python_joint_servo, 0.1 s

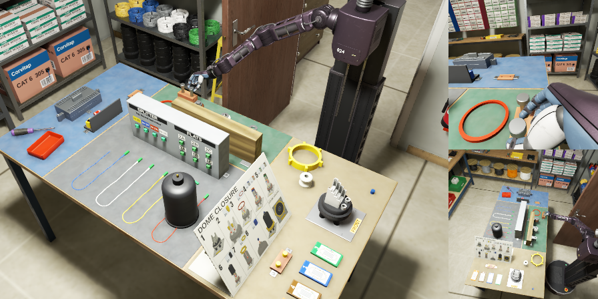R joints 8 60 -15 65 7 -40 135, 467 -628 95, 70 -10 -71, -15 -99 -1, 18, tips 12 18 105, 13 60 106, 5 36 62, -8 34 55, -18 32 50. Torso joints 751. Base. Camera 1737 542 1331, -57 -43 -70, -61 80 0
arm.servo_j([0.131, 1.039, -0.267, 1.142, 0.130, -0.706, 2.349])
arm.gripper.move(0.018)
arm.move_thumb(0.012, 0.018, 0.105)
arm.move_index(0.013, 0.060, 0.106)
arm.move_middle(0.005, 0.036, 0.062)
arm.move_ring(-0.008, 0.034, 0.055)
arm.move_little(-0.018, 0.032, 0.050)
torso.move(0.751)
base.move(0.000, 0.000, 0.000)

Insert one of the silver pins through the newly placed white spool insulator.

arm.gripper.move(0.011)
arm.move_thumb(0.012, 0.023, 0.105)
arm.move_index(0.013, 0.054, 0.106)
